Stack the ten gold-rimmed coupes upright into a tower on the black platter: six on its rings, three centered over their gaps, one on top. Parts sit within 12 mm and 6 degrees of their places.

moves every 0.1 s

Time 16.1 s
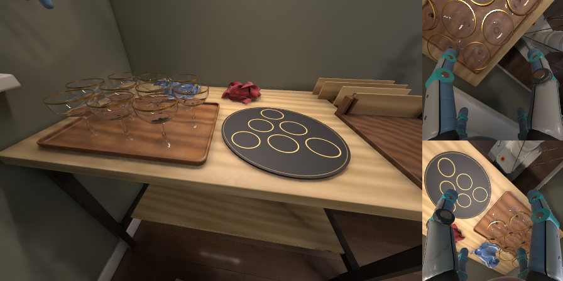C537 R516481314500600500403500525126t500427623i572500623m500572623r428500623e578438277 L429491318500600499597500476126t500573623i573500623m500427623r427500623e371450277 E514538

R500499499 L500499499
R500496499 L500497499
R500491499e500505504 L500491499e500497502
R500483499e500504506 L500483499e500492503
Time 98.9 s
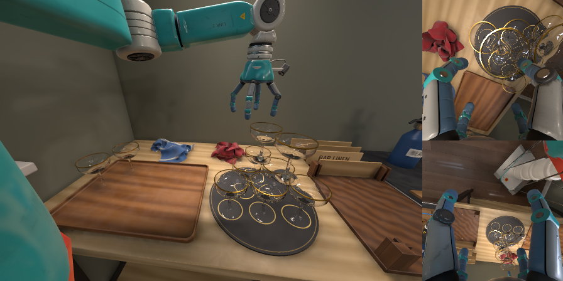C525 R575486247500600500426500567126t500427623i572500623m500572623r428500623e623449194 L533525353500600501590500456098t500556623i556500624m500444624r444500623e461480344 E542525

L446496508500495500500
L446499509499495500500
L446502509499495501500
L447505509500495501500
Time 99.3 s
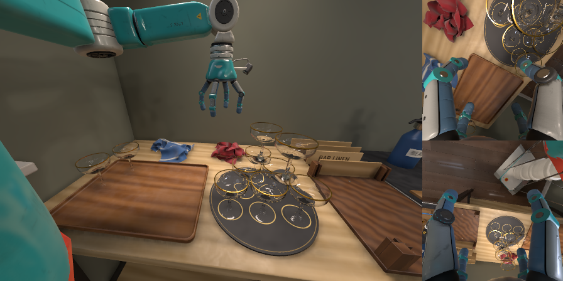C524 R575486247500600500426500567126t500427623i572500623m500572623r428500623e623449194 L512525357500600500593500462098t500556623i556500624m500444624r444500623e438478345 E542525

L448508508500495500500
L448510508500496500500
L448512509500496500500
L448513509500495500500
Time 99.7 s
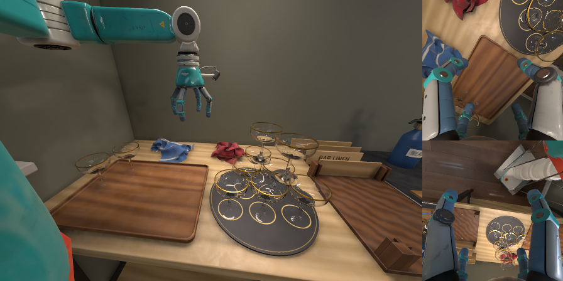C524 R575486247500600500426500567126t500427623i572500623m500572623r428500623e623449194 L487530362500600501595500469098t500556623i556500624m500444624r444500623e417475340 E542525

L449514509499495500500
L450516509500495500500
L450518509500495500500
L450518508500495500500
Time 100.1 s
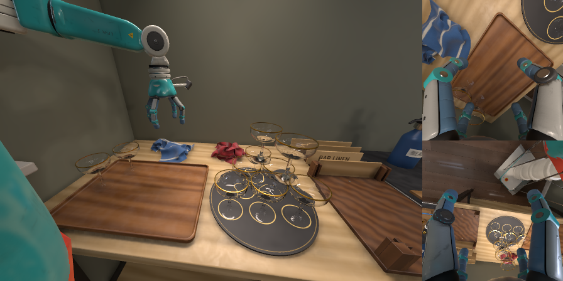C524 R575486247500600500426500567126t500427623i572500623m500572623r428500623e623449194 L465537366500600500597500477098t500556623i556500624m500444624r444500623e402469331 E542525

L450519508500495500500
L451520509500495500500
L452521509500496500500
L452522509500496500500
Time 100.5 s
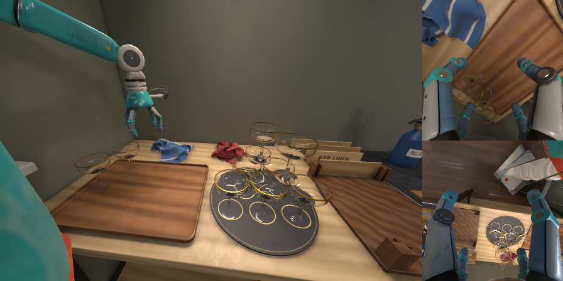C524 R575486247500600500426500567126t500427623i572500623m500572623r428500623e623449194 L443547369500600500599500484098t500556623i556500624m500444624r444500623e395462324 E542525

L452523508500495500500
L454523508500495500500
L462522507500496500500
L471519505500497500500
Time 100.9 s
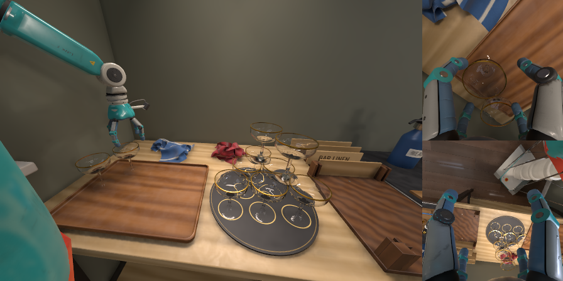C524 R575486247500600500426500567126t500427623i572500623m500572623r428500623e623449194 L424557373500600500600500490098t500556623i556500624m500444624r444500623e393461322 E542525

L484511502500498500500
hold
hold
hold
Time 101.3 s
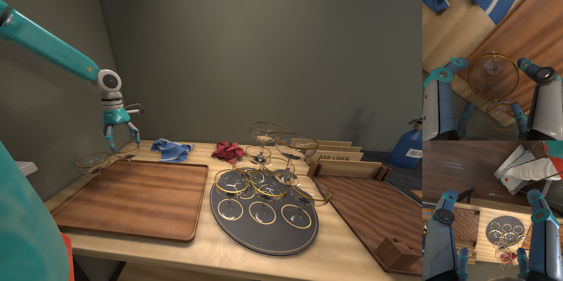C524 R575486247500600500426500567126t500427623i572500623m500572623r428500623e623449194 L420560373500600500600500492098t500556623i556500624m500444624r444500623e392463322 E542525

L500499500
L500500500
L500507500
L499515499
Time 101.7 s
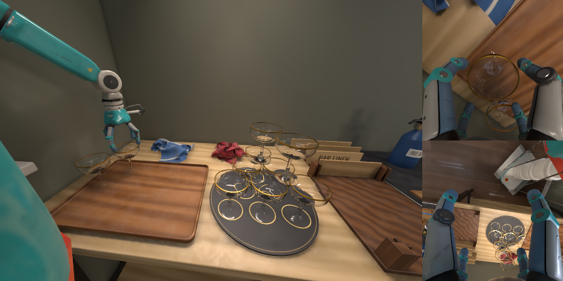C524 R575486247500600500426500567126t500427623i572500623m500572623r428500623e623449194 L420561374500600500600500492098t500556623i556500624m500444624r444500623e392464323 E542525

L499517499
L499514500501500501500
L500507499
L500502499
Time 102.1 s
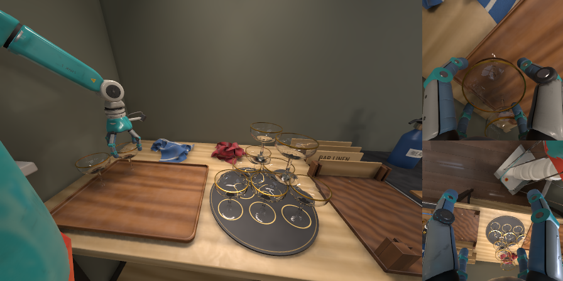C524 R575486247500600500426500567126t500427623i572500623m500572623r428500623e623449194 L420568373499600500600501492098t500556623i556500624m500444624r444500623e393468324 E542525

hold
hold
Lt500494500i497500500m500503500r503500500
Lt500493500i489500500m500511500r511500500
hold
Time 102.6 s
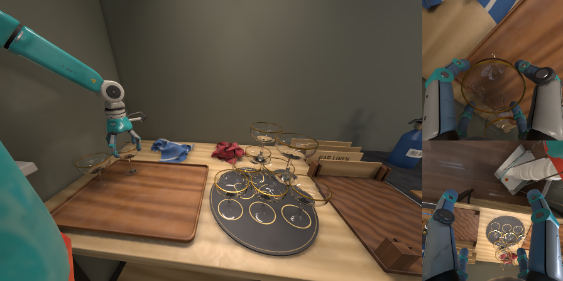C524 R575486247500600500426500567126t500427623i572500623m500572623r428500623e623449194 L420568373499600500600501492088t500551623i550500624m500450624r450500623e393468324 E542525

Lt500499500i496500500m500504500r504500500
Lt500502500
Lt500498500i493500500m500507500r507500500
Lt500493500i487500499m500513499r513500499
Lt500491500i485500499m500515499r515500499
L500498499
L500494500
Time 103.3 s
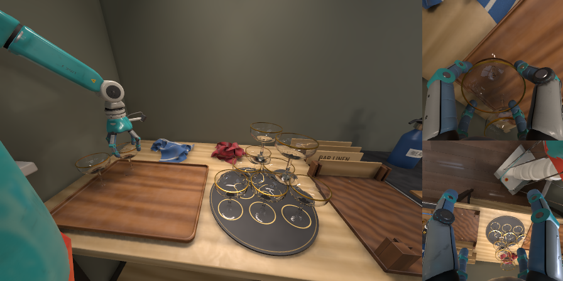C524 R575486247500600500426500567126t500427623i572500623m500572623r428500623e623449194 L420568373499600500600501492085t500551624i548500624m500452624r452500623e393468324 E542525

L501489500
L505481501
L511474501
L523470497500498499500
